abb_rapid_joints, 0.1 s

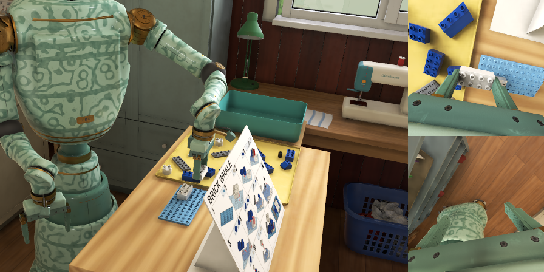R joints 3 -1 -6 96 36 -114 43, 358 -203 713, 0 0 -100, 0 -100 0, 110. L joints 57 44 -65 94 98 -108 117, 476 258 874, -1 0 -100, 63 -78 -1, 62. Torso joints 367. Base. Camera 1485 -445 1579, -74 52 -43, 55 84 7
T_ROB_R: MoveAbsJ [3.0,-1.3,-5.6,95.7,36.1,-114.2,43.2], vmax, fine, tool0;
T_ROB_R: g_MoveTo 110.0;
T_ROB_L: MoveAbsJ [56.8,43.9,-64.6,93.6,97.8,-107.6,117.0], vmax, fine, tool0;
T_ROB_L: g_MoveTo 62.4;
Set_torso [367.2];
Set_base [0.0,0.0,0.0];

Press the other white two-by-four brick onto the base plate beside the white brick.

T_ROB_R: MoveAbsJ [2.9,-1.4,-5.6,95.8,36.1,-114.2,43.2], vmax, fine, tool0;
T_ROB_L: MoveAbsJ [58.3,36.3,-65.3,85.0,94.9,-106.6,115.4], vmax, fine, tool0;
T_ROB_L: g_MoveTo 52.5;
Set_base [-0.1,0.0,0.0];
